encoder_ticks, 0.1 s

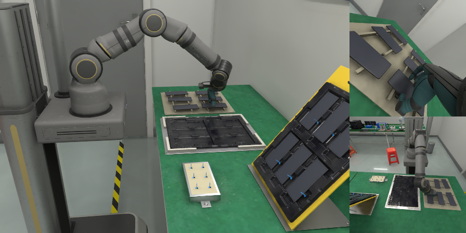R joints -11 53 -6 78 53 56 -113, 538 161 11, 0 0 -100, 6 100 0, 26, tips 13 13 91, 13 66 92, 5 37 55. Torso joints 524. Base. Camera 242 -985 497, 11 90 -42, 99 -11 1
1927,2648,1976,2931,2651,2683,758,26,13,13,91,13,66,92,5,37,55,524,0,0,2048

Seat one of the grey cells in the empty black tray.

1930,2617,1972,2950,2643,2696,763,12,13,22,89,14,57,89,6,37,54,524,0,0,2048
